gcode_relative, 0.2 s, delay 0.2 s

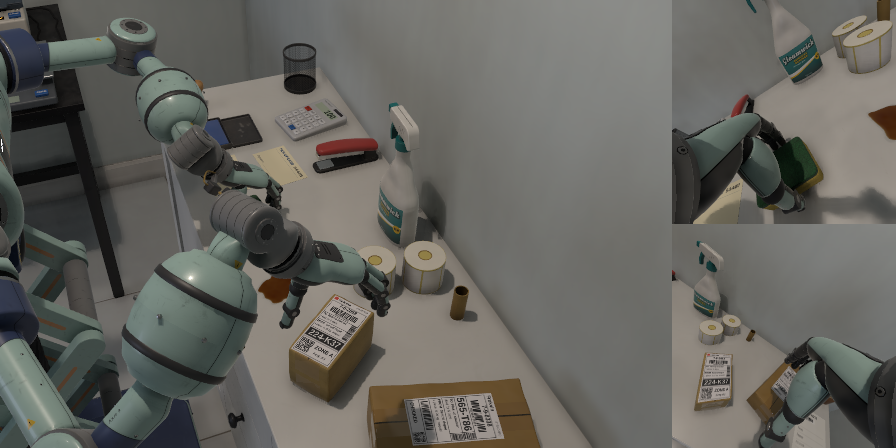R 481 -433 289, -1 -1 -100, 100 0 -1, 96, tips 15 -12 123, 21 106 124, 4 106 125, -13 107 122. L 512 53 30, 0 0 -100, -99 -17 0, 77, tips 15 -1 125, 21 -92 125, 4 -93 125, -12 -93 122. Camera 245 -1014 1012, 28 68 -68, 93 -37 2

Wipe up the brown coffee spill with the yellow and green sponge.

T2 G91 G1 X0.0 Y0.0 Z0.0 A0.0 B0.0 C0.0 S44.4
T2 M100 (thumb) 0.0 -6.2 0.0
T2 M100 (index) 0.0 6.7 0.0
T2 M100 (middle) 0.0 7.1 0.0
T2 M100 (ring) 0.0 6.6 0.0
